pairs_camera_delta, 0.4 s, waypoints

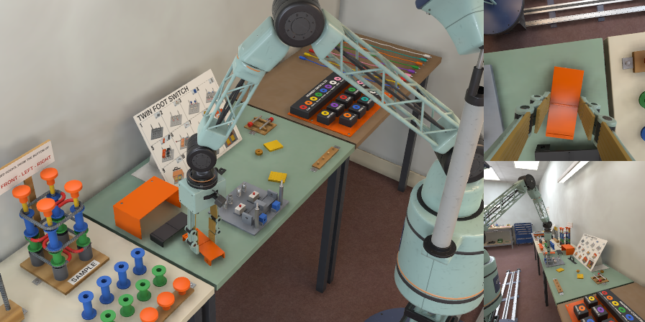R -118 248 2038, -2 81 59, -77 37 -52, 57. Base. Camera 1443, 1 -81 -59

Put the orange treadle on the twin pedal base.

position x=+0 y=-4 z=-3 rotation rx=+0.0 ry=-0.1 rz=-0.1 grip=-10 | base forward=+0 left=+0 turn_left=+0.0
